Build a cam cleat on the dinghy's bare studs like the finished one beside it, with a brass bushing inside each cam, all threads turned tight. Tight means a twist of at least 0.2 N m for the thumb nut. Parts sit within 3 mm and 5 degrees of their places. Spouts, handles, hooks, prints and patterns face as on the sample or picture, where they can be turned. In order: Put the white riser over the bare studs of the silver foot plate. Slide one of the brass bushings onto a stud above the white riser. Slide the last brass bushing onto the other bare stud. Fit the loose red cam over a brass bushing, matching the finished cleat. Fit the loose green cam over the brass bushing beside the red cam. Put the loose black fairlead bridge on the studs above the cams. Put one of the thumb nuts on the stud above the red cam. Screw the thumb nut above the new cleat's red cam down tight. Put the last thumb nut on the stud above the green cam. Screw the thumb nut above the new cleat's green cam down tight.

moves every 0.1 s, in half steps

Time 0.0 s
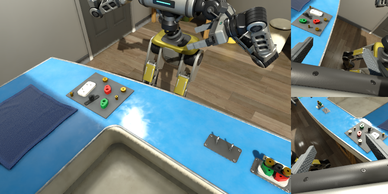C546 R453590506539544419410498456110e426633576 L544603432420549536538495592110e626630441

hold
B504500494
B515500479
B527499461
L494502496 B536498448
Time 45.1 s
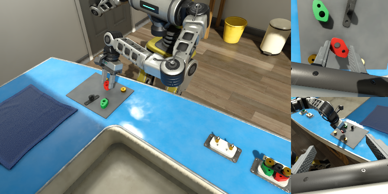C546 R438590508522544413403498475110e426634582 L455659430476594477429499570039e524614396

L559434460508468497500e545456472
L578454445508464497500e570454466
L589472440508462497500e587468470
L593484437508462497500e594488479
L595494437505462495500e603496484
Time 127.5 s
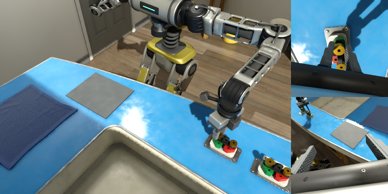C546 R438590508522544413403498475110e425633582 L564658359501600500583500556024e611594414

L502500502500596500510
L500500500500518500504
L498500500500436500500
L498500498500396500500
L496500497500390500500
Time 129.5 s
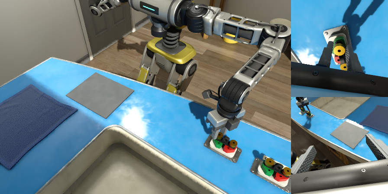C546 R438590508522544413403498475110e425633582 L564658359500600500586500551028e611595414

L498500498500388500500
L497500496500388500500
L499500496500388500500
L499500496500390500500
L499500496500404500489
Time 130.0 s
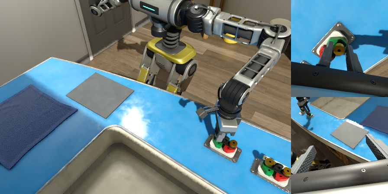C546 R438590508522544413403498475110e425633582 L563657359500600500501500600028e610594413

L500500500500480500500e502508498
L500500502500564500500
L501500504500604500500
L501500504500612500500
L503500504500612500500
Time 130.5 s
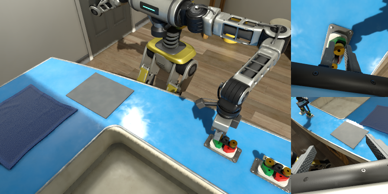C546 R438590508522544413403498475110e425633582 L564658359501600500562500579023e611595413

L503500504500612500500
L502500502500612500500
L502500502500596500510
L500500500500518500505
L498500498500436500500
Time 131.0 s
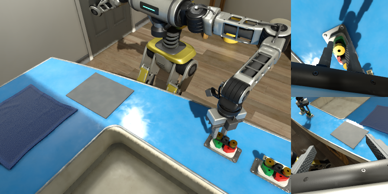C546 R438590508522544413403498475110e425633582 L564658360501600499597500525028e611594414

L498500498502396500500
L498502498502390500500
L497502496500388500500e499506496
L497500496498388500500
L497498496500388500500
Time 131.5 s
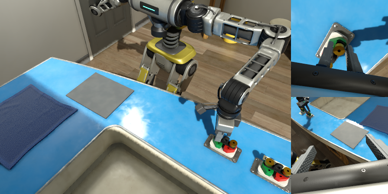C546 R438590508522544413403498475110e425633582 L563658359500600500530500595028e611595413

L499500496500396500500
L500500498500436500500
L500500500500476500500
L500500500500496500500
hold
hold
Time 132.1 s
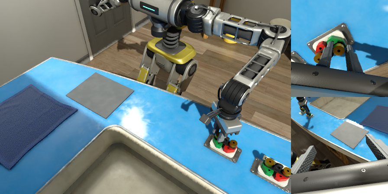C546 R438590508522544413403498475110e425633582 L563658358500600500481500598028e610595412

hold
L500500502500546500490
L501500504500594500500
L501500504500610500500
L503500504500610500500e504504503
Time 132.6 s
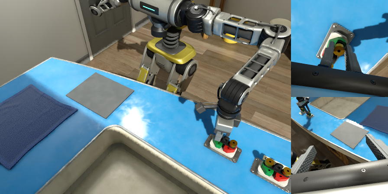C546 R438590508522544413403498475110e425633582 L563658359501600500544500590024e610594413

L503500504500612500500
L504500501500612500500
L504500501500612500500
L504500499500596500510
L500500500500518500504
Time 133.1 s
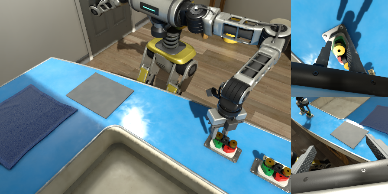C546 R438590508522544413403498475110e425633582 L564658360501600500598500520034e611594414

L498500500500436500500
L496500499500398500500
L496500497500390500500
L497500496500388500500
L499500496500388500500
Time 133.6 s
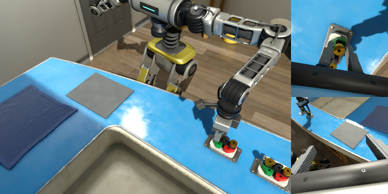C546 R438590508522544413403498475110e425633582 L563658359501600500550499587028e611594413

Re502500500 L499500496500388500500e500508498
L498500498500404500490
L498500500500482500500
L500502502500564500500
L503502504500604500500
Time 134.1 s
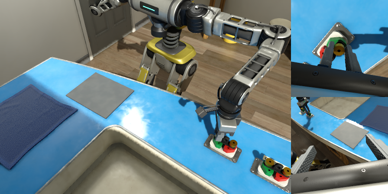C546 R438590508522544413403498475110e425633582 L563658359500600500525500597024e610595413

L503502504500610500500
L503502504500612500500
L504502501500612500500
L504502501500612500500
L504502499500596500510
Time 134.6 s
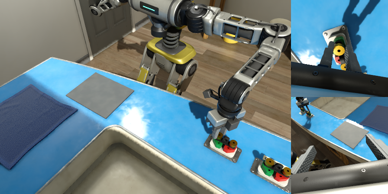C546 R438590508522544413403498475110e425633582 L564658360501600500596500529028e611594414

L500502500500518500504
L498500498500436500500
L496498499500396500500e499506496
L496500499500388500500
L497500496500388500500
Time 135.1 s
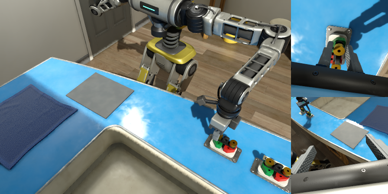C546 R438590508522544413403498475110e425633582 L564658359501600500558500581028e611595413

L499500496500388500500
L497500496500390500500
L499500496500404500489
L500500500500480500500
L500500502500564500500
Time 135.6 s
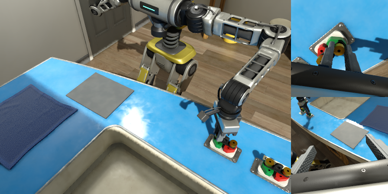C546 R438590508522544413403498475110e425633582 L563658359500600501496499600023e610595413

L501500504500604500500
L503500504500612500500e504504503
L503500504500612500500
L503500504500612500500
L504500501500612500500
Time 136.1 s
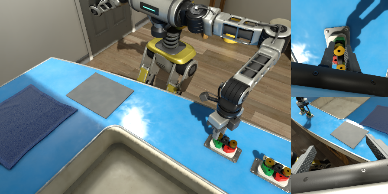C546 R438590508522544413403498475110e425633583 L564658360501600500588499547023e611595413

L502500502500596500510
L500500500500518500505
L498500498500436500500
L498500498500396500500
L498500498500388500500
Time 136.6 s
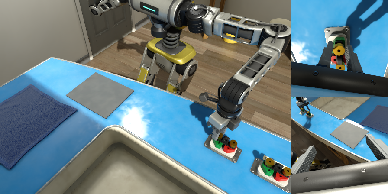C546 R438590508522544413403498475110e425633583 L564658359501600500574500568028e611594413

L497500496500388500500
Re502500500 L497500496500390500500e497508496
L497500496500390500500
L499500496500404500490
L500502500500480500500
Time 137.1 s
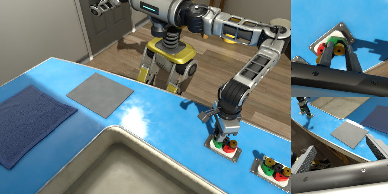C546 R438590508522544413403498475110e425633582 L563658358500600501492499600024e610595412

L500500502500564500500
L501500504500604500500
L501500504500612500500
L503500504500612500500
L503500504500612502500
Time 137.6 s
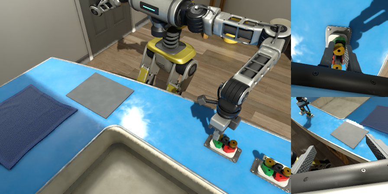C546 R438590508522544413403498475110e425633582 L564658359501600500577499564024e611594413

L502500502500612502500
L502500502500596500510e504504501
L500500500500518500504
L498500498500436500500
L498500498500396500500
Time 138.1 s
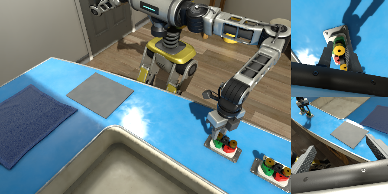C546 R438590508522544413403498475110e426633582 L564658359500600500586500551028e611595413

L498500498500388500500
L497500496500388500500
L497500496500388500500
L497500496500390500500
L499500496500404500490
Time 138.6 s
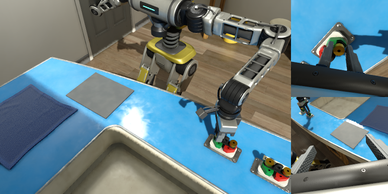C546 R438590508522544413403498475110e426633582 L563658359500600500501500600028e610594413

L500500500500480500500
L501500504500564500500e504506499
L501500504500604500500
L501500504500612500500
L503500504500612500500
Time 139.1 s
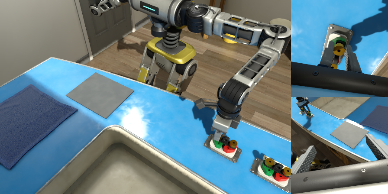C546 R438590508522544413403498475110e426633582 L564658359501600500562499579024e611595413

L503500504500612500500
L504500501500612500500
L504500501500604500500
L502500500500564500500
L500500500500524500500
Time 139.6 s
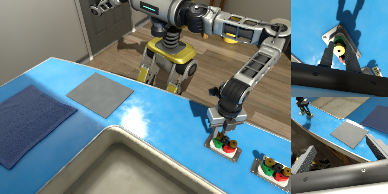C546 R438590508522544413403498475110e426633582 L564658360501600500599499511024e611594414

hold
hold
L498500498500454500510
L496500499500406500504
L496500499500390500500e499508496
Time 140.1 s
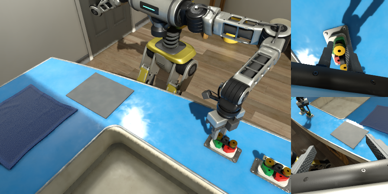C546 R438590508522544413403498475110e426633582 L564658360501600500586499551028e611594413

L498500498500390500500
L497500496500388500500
L499500496500388500500
L499500496500388500500
L500500498500404500489
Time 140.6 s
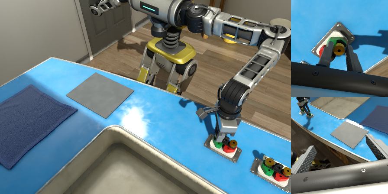C546 R438590508522544413403498475110e425633582 L563658359500600501501499600026e610595413

L500500500500482500500
L500500502500564500500
L501500504500604500500
L501500504500610500500
L503500504500612502504
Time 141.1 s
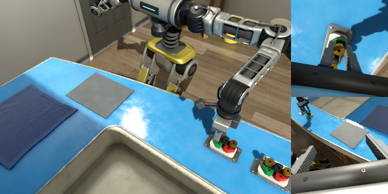C546 R438590508522544413403498475110e425633582 L564658359501600500561499579024e610594413

L503500504500612502500e506502503
L502500502500612500500
L502500502500596500510
L500500500500518500504
L498500498500436500500
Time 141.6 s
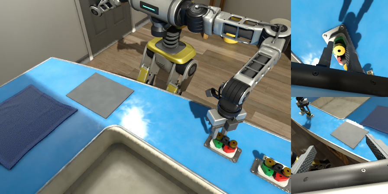C546 R438590508522544413403498475110e426633582 L564658360500600500594500533028e611594414

L498500498500396500500
L498500498500388500500
L497500496500388500500
L497500496500390500500
L499500496500390500500e499508496
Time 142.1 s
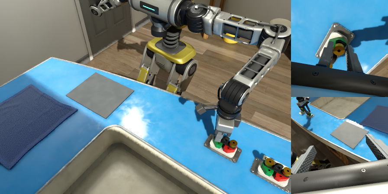C546 R438590508522544413403498475110e426633582 L563658359500600500521500598028e610594413

L499500496500404500489
L500500500500480500500
L500500502500564500500
L501500504500604500500
L501500504500612500500
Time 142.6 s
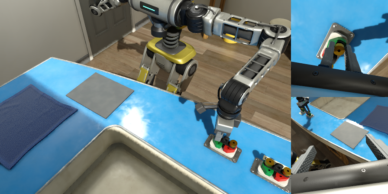C546 R438590508522544413403498475110e425633582 L563658359500600500534500594023e611595413

L503500504500612500500
L503500504500612500500
L502500502500610500500
L502500502500596500510
L500500500500520500505
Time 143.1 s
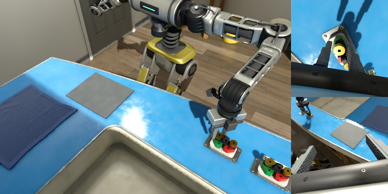C546 R438590508522544413403498475110e425633582 L564658360500600500598500522033e611594414

L498500500500436500500e500506498
L498500498500396500500
L497500496500388500500
L497500496500388500500
L497500496500388500500
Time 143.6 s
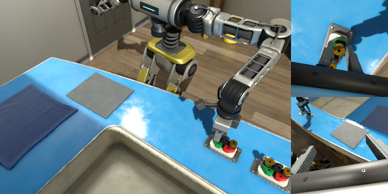C546 R438590508522544413403498475110e425633583 L564658359500600500549500587028e611595413

L499500496500388500500
L500500498500404500490
L500500500500482500500
L498500502500564500500
L501500504500604500500
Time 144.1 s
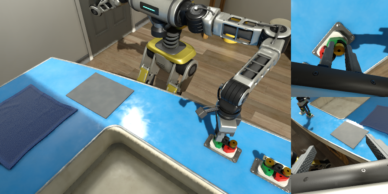C546 R438590508522544413403498475110e425633583 L563658359501600500524500597024e610594413

L501500504500612500500e504504503
L503500504500612500500
L503500504500612500500
L502500502500612500500
L502500502500596500510
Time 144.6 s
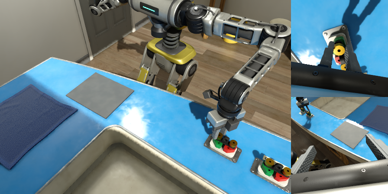C546 R438590508522544413403498475110e425633583 L564658360501600499596500529026e611594414

L500500500500518500504
L498500500502436500500
L498500498502396500500
L497500496500388500500
L497500496498388500500
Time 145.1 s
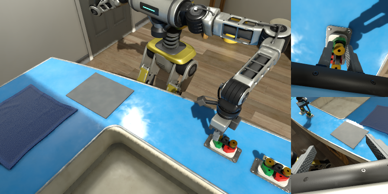C546 R438590508522544413403498475110e425633583 L564658359501600500566499575028e611594413

L497500496500390500500e499506496
L499500496500390500500
L499500496500404500489
L500500500500480500500
L500500502500564500500
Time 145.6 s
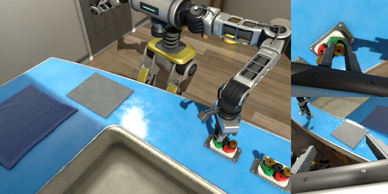C546 R438590508522544413403498475110e425633583 L563658359500600500505500600024e610595413

L501500504500604500500
L501500504500610500500
L503500504500612500500
Re502500500 L503500504500612500500e504504503
L502500502500612500500
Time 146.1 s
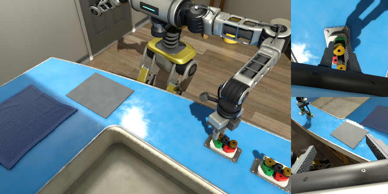C546 R438590508522544413403498475110e425633583 L564658359501600500588499547024e611595413

L502500502500596500510
L500500500500518500504
L498500498500436500500
L498500498500396500500
L498500498500390500500
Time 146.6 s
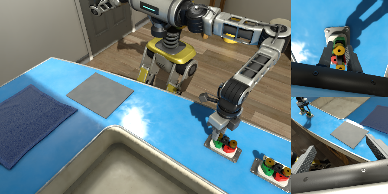C546 R438590508522544413403498475110e425633583 L564658359501600500574499568028e611595413

L497500496500388500500
L497500496500388502500
L497500496500388500500
L499500496500396500500
L500500498500436500500
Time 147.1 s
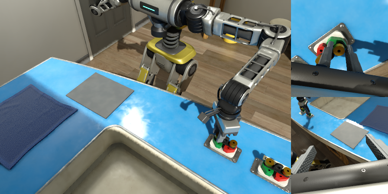C546 R438590508522544413403498475110e425633583 L563658358500600500485500599028e610594412

L500500500500476500500
hold
L500500500
hold
hold
L502500500
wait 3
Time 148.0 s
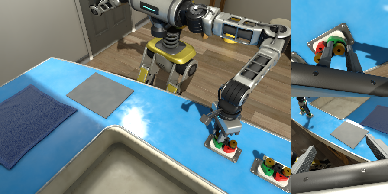C546 R438590508522544413403498475110e425633583 L563658358500600501481500598028e610594412

L500500502500546500490
L501500504500594500500
L501500504500610500500
L503500504500610500500
L503500504500612500500
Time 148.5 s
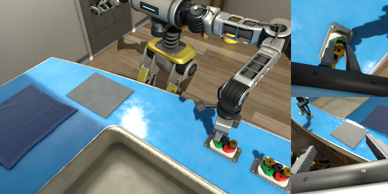C546 R438590508522544413403498475110e425633583 L564658359501600500553500585023e611594413

L504500503500612500500
L504500503500612500500
L504500501500596500510
L502500500500520500505
L498500500500436500500
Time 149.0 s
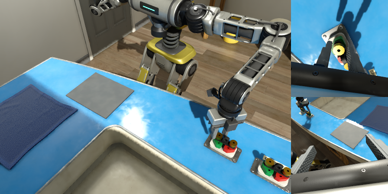C546 R438590508522544413403498475110e425633583 L565658360501600500597500525028e611593414

L496500499500396500500e497508494
L496500497500388500500
L497500496500388500500
L500502498500388500500
L499500496500388500500
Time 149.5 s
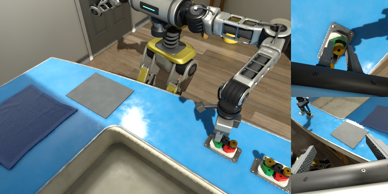C546 R438590508522544413403498475110e425633583 L564658359501600500530500595028e610594413

L499500496500404500490
L500500500500482500500
L500500502500564500500
L501500504500604500500
L501500504500612500500
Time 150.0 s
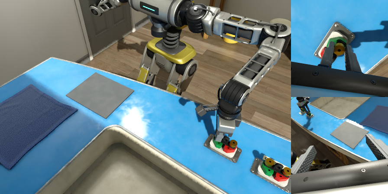C546 R438590508522544413403498475110e425633583 L564658359501600500524499597024e610593413

L503500504500612500500e507504505
L503500504500612502500
L503500504500612500500
L504500503500596500510
L500500502502518500504
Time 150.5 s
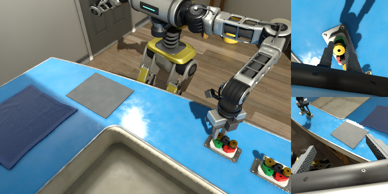C546 R438590508522544413403498475110e425633583 L564658360500600499598500522034e611593414

L498500498500436500500
L496500497500396500500
L498500498500388500500
L498500498500388500500
L497500496500390500500
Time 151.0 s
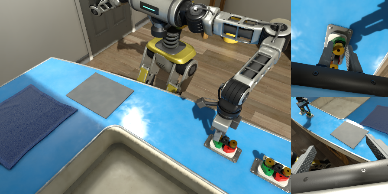C546 R438590508522544413403498475110e425633583 L564658359500600500549500587028e611593413

L497500496500390500500
L499500496500404500490
L500500498500480500500
L500500502500564500500e504506501
L501500504500604500500
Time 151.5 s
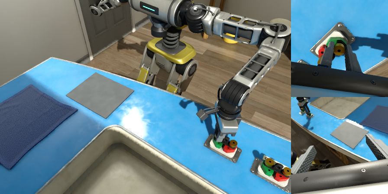C546 R438590508522544413403498475110e425633583 L564658359500600500505500600024e610594413

L503500504500610500500
L503500504500612500500
L504500503500612500500
L504500503500612500500
L504500501500596500510
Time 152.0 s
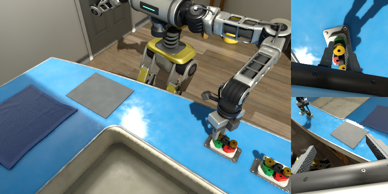C546 R438590508522544413403498475110e425633583 L564658359500600500593500537024e611593414

L502500500500518500504
L498500498500436500500
L496500499500396500500
L496500499500388500500
L497500496500388500500e497508494
